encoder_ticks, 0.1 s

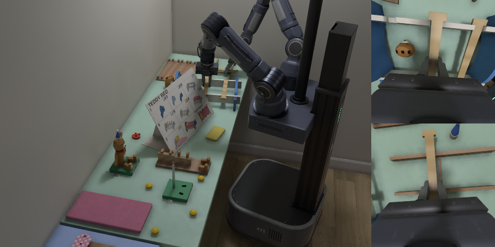R joints 2 37 -16 122 -31 -5 0, 459 -247 35, 41 11 -91, 26 -97 0, 20. L joints -7 48 20 102 -44 46 -13, 447 30 80, 3 -7 -100, -93 -36 0, 20. Torso joints 459. Base. Camera -421 1804 1191, 40 -72 -57, -87 -49 0
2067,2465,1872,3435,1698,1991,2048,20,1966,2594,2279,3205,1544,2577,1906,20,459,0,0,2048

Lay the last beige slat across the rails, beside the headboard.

2068,2458,1875,3436,1697,1998,2048,0,1965,2601,2274,3208,1538,2565,1911,0,459,0,0,2048
